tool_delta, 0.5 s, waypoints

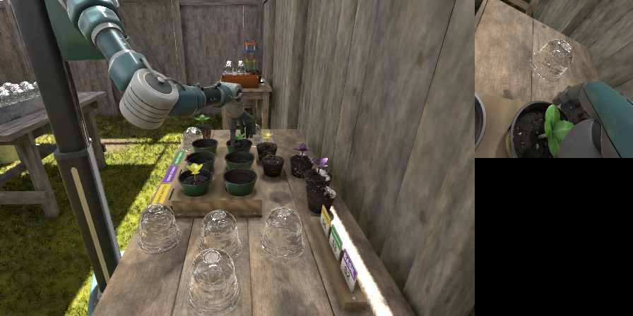R 2 364 936, 0 100 2, 42 -2 91, 90, tips 15 -6 125, 21 100 125, 4 100 126, -13 100 122, -28 99 105. Base. Camera 470, 0 43 90, 100 1 0

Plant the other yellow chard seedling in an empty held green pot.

R460546446500500489506t500496500i500504500m500503500r500503500l500503498 B500500500
